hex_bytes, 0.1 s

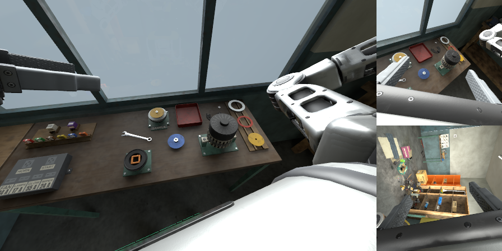R 471 56 43, -5 19 -98, 16 -97 -20, 110. L -186 112 195, 60 51 62, 77 -15 -62, 110. Base. Head -20 52. Camera 1343, 0 79 62, 100 0 0

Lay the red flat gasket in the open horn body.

76E8A37A06857168C3000800800800800800800000800800800800800
